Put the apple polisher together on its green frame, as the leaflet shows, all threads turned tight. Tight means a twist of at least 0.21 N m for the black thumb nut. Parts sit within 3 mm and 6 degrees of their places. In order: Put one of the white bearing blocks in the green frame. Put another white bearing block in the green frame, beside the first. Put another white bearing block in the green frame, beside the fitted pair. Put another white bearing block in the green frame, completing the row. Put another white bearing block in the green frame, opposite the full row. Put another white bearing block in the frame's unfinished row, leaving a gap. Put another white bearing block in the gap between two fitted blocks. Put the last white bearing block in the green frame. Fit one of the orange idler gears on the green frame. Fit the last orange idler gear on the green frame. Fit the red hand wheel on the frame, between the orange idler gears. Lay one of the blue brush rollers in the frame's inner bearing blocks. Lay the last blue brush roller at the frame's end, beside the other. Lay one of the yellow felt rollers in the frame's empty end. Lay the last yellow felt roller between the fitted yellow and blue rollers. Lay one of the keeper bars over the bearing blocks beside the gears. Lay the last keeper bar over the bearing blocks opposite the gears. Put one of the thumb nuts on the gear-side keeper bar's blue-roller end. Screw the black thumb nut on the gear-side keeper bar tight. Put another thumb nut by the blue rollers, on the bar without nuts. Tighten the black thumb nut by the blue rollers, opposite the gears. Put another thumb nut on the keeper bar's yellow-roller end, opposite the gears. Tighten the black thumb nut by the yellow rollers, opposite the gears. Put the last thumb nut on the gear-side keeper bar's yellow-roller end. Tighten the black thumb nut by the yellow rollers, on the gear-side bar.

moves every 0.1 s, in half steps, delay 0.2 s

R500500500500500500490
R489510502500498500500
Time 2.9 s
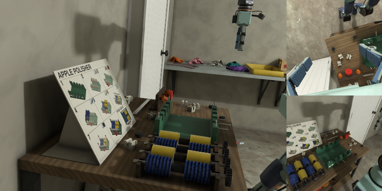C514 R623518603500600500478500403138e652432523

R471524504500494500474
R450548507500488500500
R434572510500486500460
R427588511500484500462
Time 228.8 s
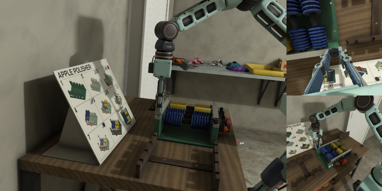C514 R522571499500600500466500406026e597463523

R497498503500618500500
R496498501501618501500e503494470
R496498501501618501500
R497498503500620500500
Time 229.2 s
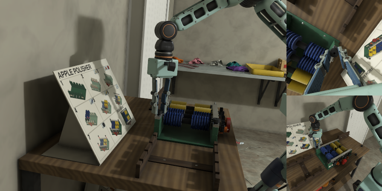C514 R522571499500600500406500465026e598461516

R497498503500618500500
R497498503501616501500
R496498501501618499500
R496498501500618500500e500500470
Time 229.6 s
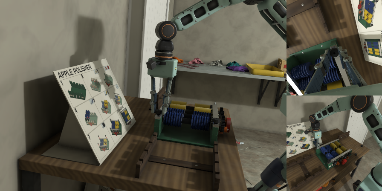C514 R522571499500600499414500551026e599460509

R497498503501608501510
R497498503501568501500
R496498501500526500500
hold
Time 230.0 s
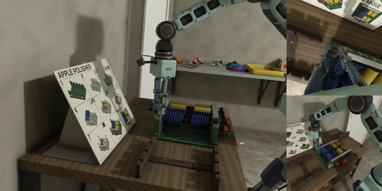C514 R521571499500600500470500595034e599460503

R500500500500492500500
R503500500500450500500
R503500500500408500500
R501502501500390500500
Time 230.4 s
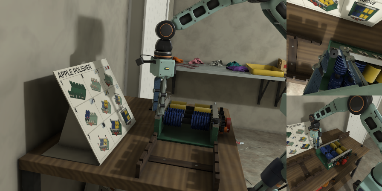C514 R521571499500600500458500591036e599460504

R500500500501388501500e497502535
R500500500501386501500
R500500500500386500500
R501502499501386499500
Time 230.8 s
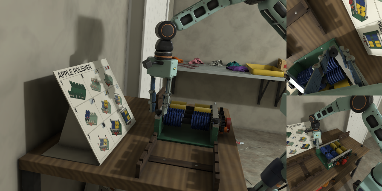C514 R521571499500600500404500529036e599461511

R500500500500386500500
R500500500500386500500
R501500501500386500500
R500502500500386500500e495510537
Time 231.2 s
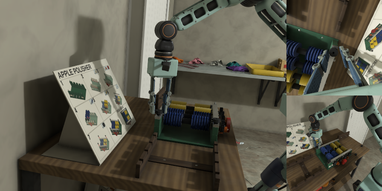C514 R521571499500600500415500447036e598462517

R500500500500386500500
R500500500500386500500
R500502500500386500500
R500502500500386500500e495516534
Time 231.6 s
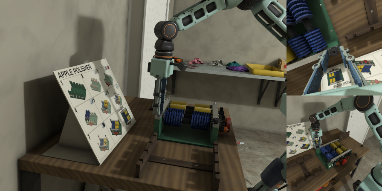C514 R521571499500600500485500401036e597464524

R500500500500386500500
R500500500500384500500
R500500500500386500500
R500500500500388500500e495520531
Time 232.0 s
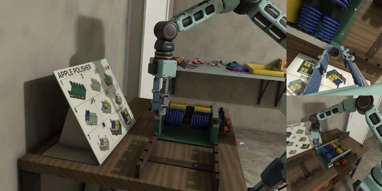C514 R521571499500600500566500425036e596467531

R500500500501386501500
R501502499500386500500
R501502499500384500500
R500500500500386500500e494526529
